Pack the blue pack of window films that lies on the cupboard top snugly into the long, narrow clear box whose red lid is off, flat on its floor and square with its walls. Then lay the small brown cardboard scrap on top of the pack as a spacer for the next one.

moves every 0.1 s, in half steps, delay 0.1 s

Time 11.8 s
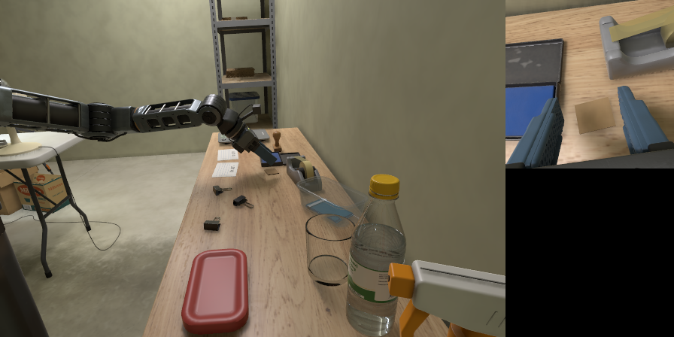C522 R511582470570570514519501402055e381545475

R502512505
hold
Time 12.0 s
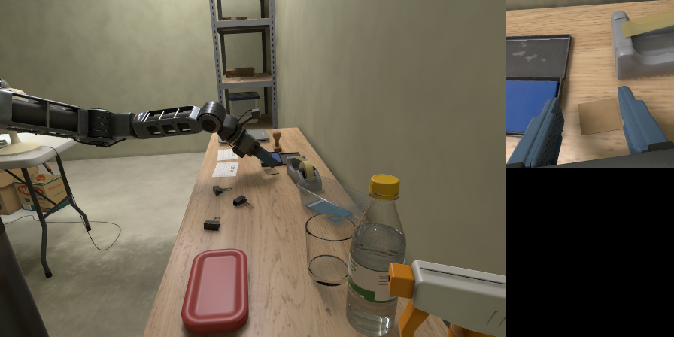C522 R511585472572567518524500403055e381549474

R499496497503500499500
hold
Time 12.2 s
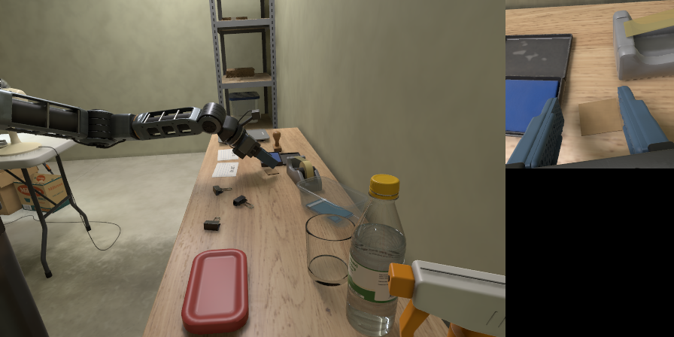C522 R511585472572567518524500403055e381549474

R498496499500500500500
hold
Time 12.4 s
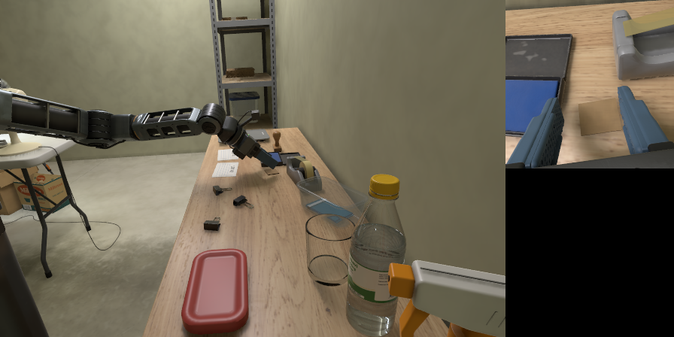C522 R511585472572567518524500403055e380550474

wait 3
R501496498
hold
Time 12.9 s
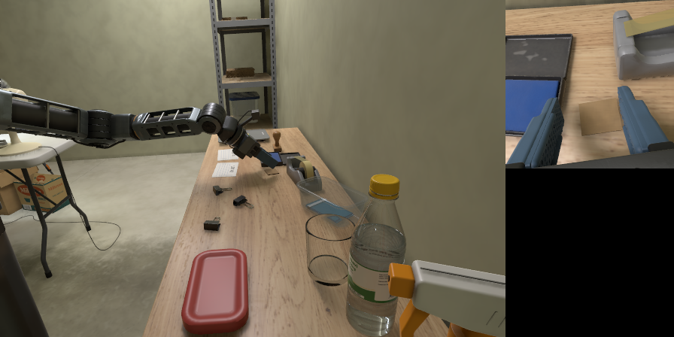C522 R511585472572567518524500403055e380550474

hold
hold
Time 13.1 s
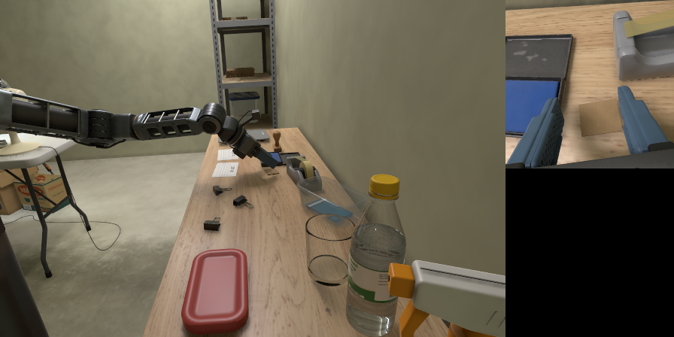C522 R511585472572567518524500403055e381549474

R500500494
R503504488
R505508489
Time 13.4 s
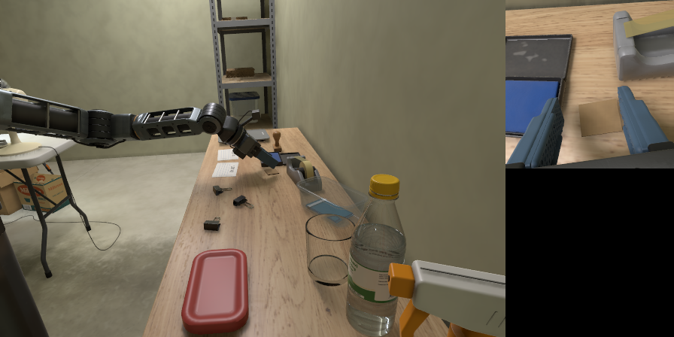C522 R511585471572567518524500403055e381550473

R504510495500500500497
R503514499
